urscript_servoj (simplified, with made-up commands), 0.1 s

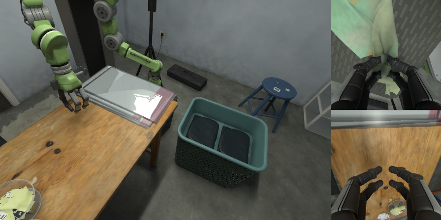R joints -18 15 41 68 123 143 96, 592 -39 786, 23 6 -97, 69 70 20, 14, tips 18 -15 147, 18 14 146, -18 14 146, -18 -15 147. L joints 65 -28 23 76 25 -85 20, 176 399 416, 0 0 -100, -50 -87 0, 0, tips 20 7 147, 18 -9 148, -18 -8 148, -18 8 148. Torso joints 531. Camera 1119 123 1304, -63 26 -73, 28 96 10
right: servoj([-0.3057, 0.2590, 0.7190, 1.1859, 2.1517, 2.4926, 1.6820])
right: rq_move(228)
right: set_thumb([0.018, -0.015, 0.147])
right: set_index([0.018, 0.014, 0.146])
right: set_middle([-0.018, 0.014, 0.146])
right: set_ring([-0.018, -0.015, 0.147])
left: servoj([1.1346, -0.4862, 0.4075, 1.3281, 0.4316, -1.4797, 0.3411])
left: rq_move(255)
left: set_thumb([0.020, 0.007, 0.147])
left: set_index([0.018, -0.009, 0.148])
left: set_middle([-0.018, -0.008, 0.148])
left: set_ring([-0.018, 0.008, 0.148])
set_torso([0.531])

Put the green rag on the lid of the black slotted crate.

right: servoj([-0.3968, 0.2607, 0.7134, 1.1754, 2.0974, 2.5144, 1.7377])
right: rq_move(227)
right: set_thumb([0.018, -0.015, 0.146])
right: set_index([0.018, 0.015, 0.146])
right: set_middle([-0.018, 0.015, 0.146])
right: set_ring([-0.018, -0.015, 0.146])
left: servoj([1.1338, -0.4872, 0.4091, 1.3296, 0.4329, -1.4827, 0.3421])
left: rq_move(185)
left: set_thumb([0.019, 0.032, 0.147])
left: set_index([0.018, -0.031, 0.146])
left: set_middle([-0.018, -0.031, 0.147])
left: set_ring([-0.018, 0.031, 0.146])
